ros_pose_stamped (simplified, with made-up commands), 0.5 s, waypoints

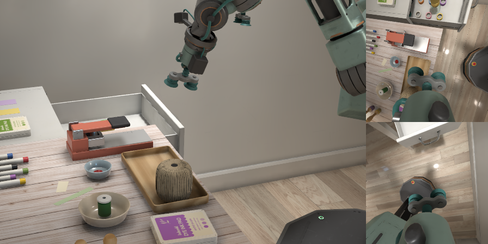R 458 -12 339, 0 14 -99, 70 -71 -10, 40. L 428 504 330, 35 -2 -94, -70 -67 -25, 40. Camera -76 1671 824, 36 -84 -42, -92 -40 2
right_pose: {position: {x: 0.4584, y: -0.0115, z: 0.3391}, orientation: {x: -0.924, y: -0.375, z: -0.028, w: 0.066}}
right_gripper: {position: 0.0400}
left_pose: {position: {x: 0.4277, y: 0.5042, z: 0.3303}, orientation: {x: -0.897, y: 0.404, z: -0.168, w: 0.066}}
left_gripper: {position: 0.0400}

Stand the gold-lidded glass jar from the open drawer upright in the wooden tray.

right_pose: {position: {x: 0.4584, y: -0.0112, z: 0.3392}, orientation: {x: -0.924, y: -0.375, z: -0.029, w: 0.066}}
left_pose: {position: {x: 0.5816, y: 0.3953, z: 0.2799}, orientation: {x: -0.810, y: 0.365, z: -0.425, w: 0.175}}
